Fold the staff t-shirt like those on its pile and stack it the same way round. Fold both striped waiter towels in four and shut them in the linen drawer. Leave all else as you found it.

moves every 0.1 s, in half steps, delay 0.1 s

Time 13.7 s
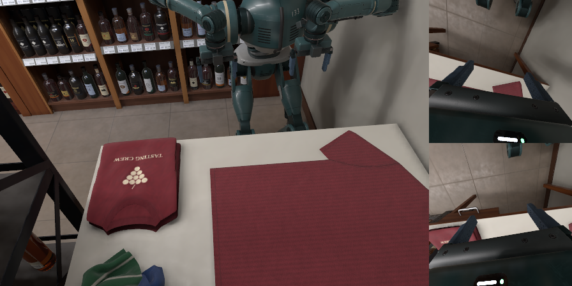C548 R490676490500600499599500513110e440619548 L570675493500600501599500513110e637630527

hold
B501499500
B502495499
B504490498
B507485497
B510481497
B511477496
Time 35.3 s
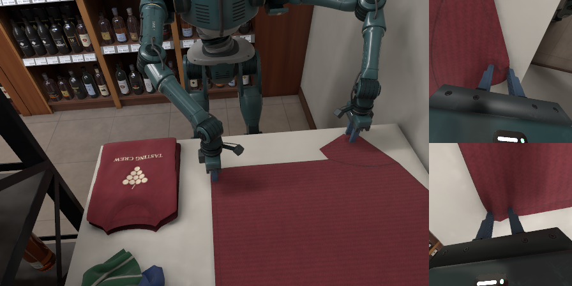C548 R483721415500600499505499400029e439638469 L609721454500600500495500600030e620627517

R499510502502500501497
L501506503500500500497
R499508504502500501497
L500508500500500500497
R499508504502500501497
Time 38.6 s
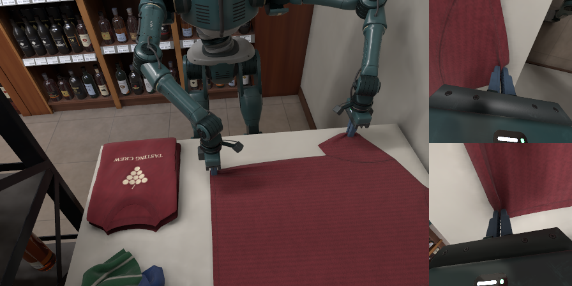C548 R482719420500600500505500400004e433635468 L608718459500600500495500600005e622626522

R487494542 L487490542
R487494542 L487492542503500499500
R487496542 L489492543
R487498542 L489494543
R487498542 L489496543
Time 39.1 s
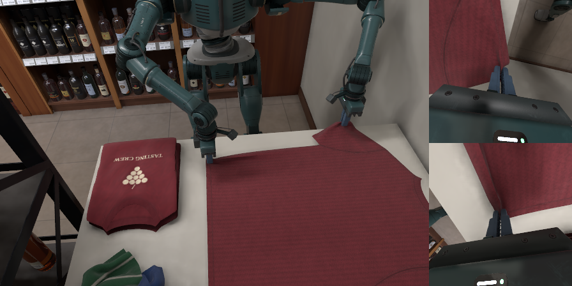C548 R479717432501600501505501400004e422631469 L604715470500600501495499600005e626625532

R487500542 L487498542
R487502542 L487500542
R487502542 L489500543
R487500542 L489500543
R487500542 L489500543
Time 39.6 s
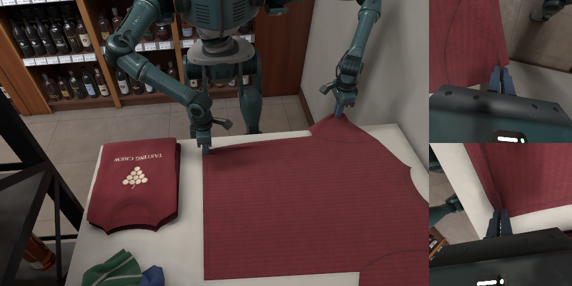C548 R475718442501600501505501400004e414629471 L601715481500600501495499600005e628625541

R486500544501500503500 L487500542
R487502542 L487498542
R487502542 L489498543
R487500542 L489500543
R487500542 L489500543
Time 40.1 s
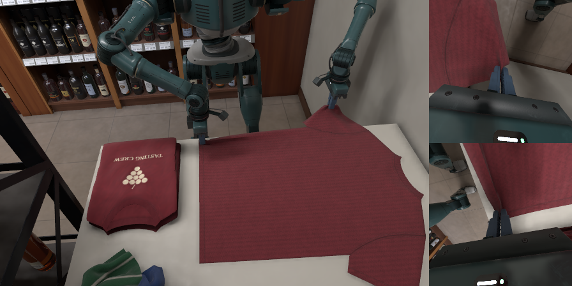C548 R472717455500600501505501400004e408628473 L597715493500600501495499600005e628625551

R487500542 L489500543
R487500542 L487500542e496504541
R487500542e483492507 L487498542e497506543
R487502540 L489498541
R491500535 L492500533
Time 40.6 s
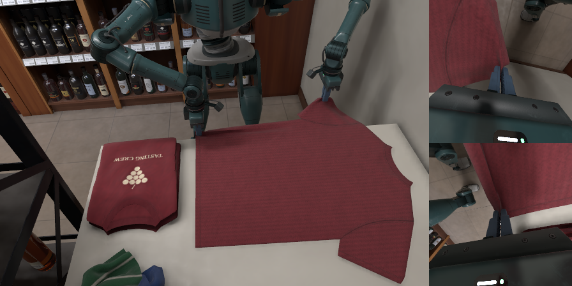C548 R469717465500600501505501400004e403627475 L594714503500600501495499600005e628626562

R492502525 L492500525
R496502513
R499500504 L499500504
hold
hold
hold
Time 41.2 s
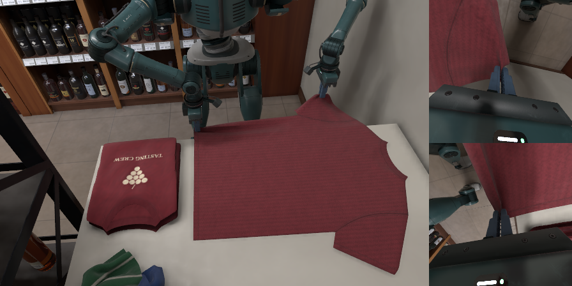C548 R468717468500600501505501400004e402627475 L593714507500600501495499600005e627625565

hold
hold
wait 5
R501498498 L501490492
R499494496 L502480486498502499500
R500488494502500501500 L503470478
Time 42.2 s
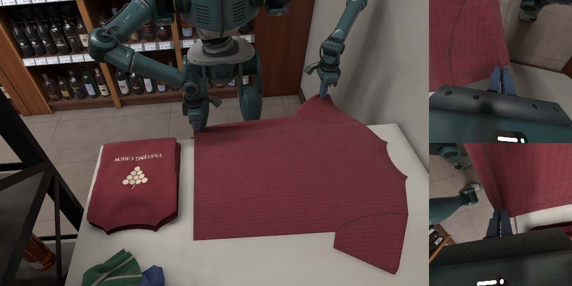C548 R468717468500600501505501400004e402626475 L594712505500600500495500600005e627625564

R501486492504500499500 L503460471500500500500
R499484489504500499500 L502456467
R499484489504502499500 L500456466
R501486492504500501500 L502458467
R501486492504500501500 L502458467
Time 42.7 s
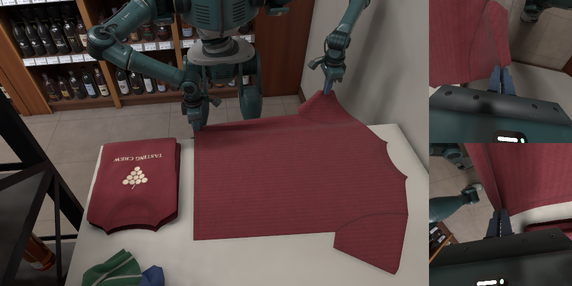C548 R468713465500600506505506400004e402625475 L594700496500600500495500600005e628625561

R499486489506500500500 L503460465
R498486487 L502462461498500499500
R500488487506500500500 L503464457
R502490486506500500500 L503468457
R500492485508500501500 L502470454
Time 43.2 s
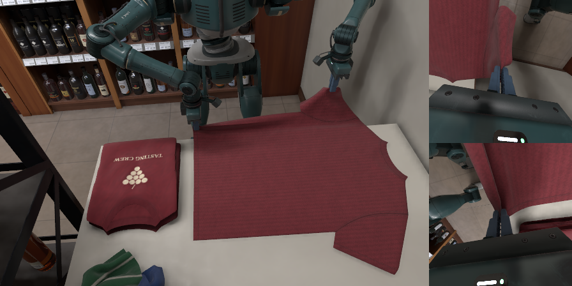C548 R468710462500599510505510401004e402624475 L595691486500600500495500600005e628624552

R500492487508500502500 L502472454
R500492487508500501500 L502474453
R500490485508500501500 L505474451
R500492485508500501500 L503476451
R500494485508500501500 L503478451
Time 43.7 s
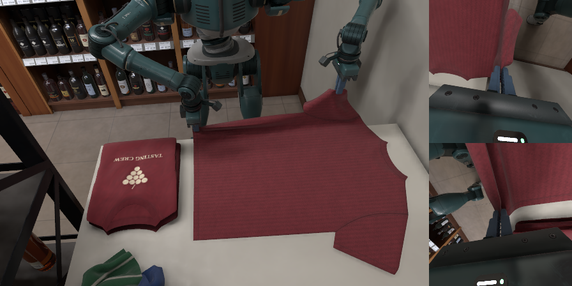C548 R468707458499598519505519402004e404624474 L596683471500600500495500600005e628622541

R500494485508500501500 L504480449e491484455
R500496485508500501500 L504484449e489482455
R500498485510500501500 L502492446
R500500487510500501500 L502500446
R500500487508500501500 L504506447
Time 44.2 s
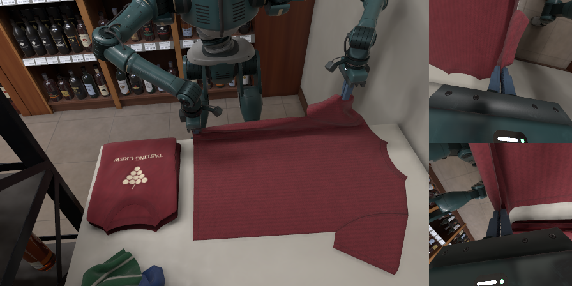C548 R468706454499597526505526404004e407625473 L596680458500600500495500600005e625618528

R502502488508500501500 L504512447
R502504488508500501500 L504518449
R501506490508500501500 L503524451
R501508492508500501500 L504528453
R501508492508500501500 L504530455
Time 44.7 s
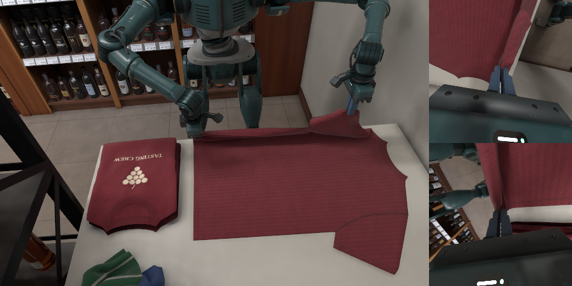C548 R468708451498594534505534406004e411627472 L597686445500600500495500600005e620619516

R499508491506500500500 L502530454
R499508491506500500500 L502530454
R499508489508500501500 L503530457
R502510488508500501500 L503532457
R502510486506500500500 L503534457
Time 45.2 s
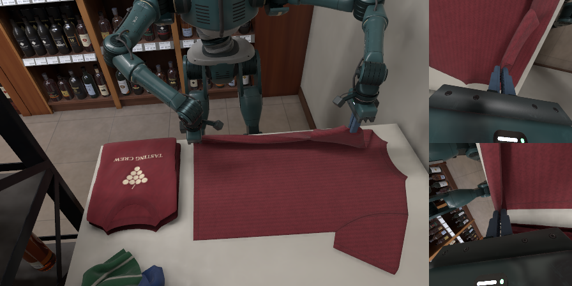C548 R468710449498592540505540408004e415631470 L598694433500600500495500600005e613623505

R501510484506500500500 L503536459498500499500
R499512483506500500500 L503538459
R502512482506500500500 L502540461497500501500
R502512482506500502500 L502540461496500501500
R502514482506500502500 L504540461
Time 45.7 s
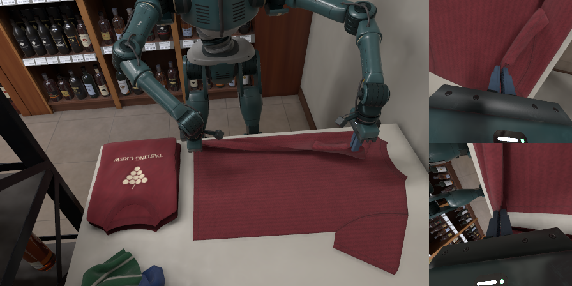C548 R468713444498589545504545411004e422635469 L599705422500600498495502600005e604629495

R500514481506500500500 L504540461
R500512481506500500500 L503538463498500499500
R500510485 L501530471
R501508490502500501500 L502522480498500499500
L502512488
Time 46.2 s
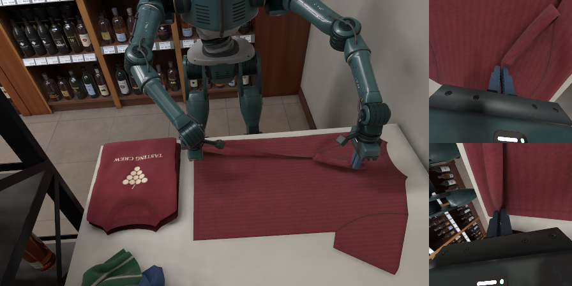C548 R468716440498587549504549413004e429639469 L600714413500600497495503600005e591637487

R501500498 L501504496498500499500
hold
hold
hold
hold
R500500500502500501540 L500500500500500500540
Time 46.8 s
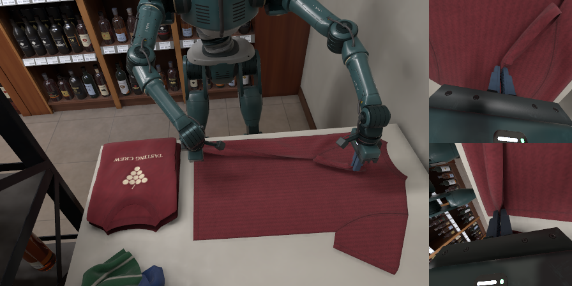C548 R468717440497587549504549413004e430639469 L600714413500600496495504600005e591637487

R500500500500500500540
R500502500500500500535
hold
hold
hold
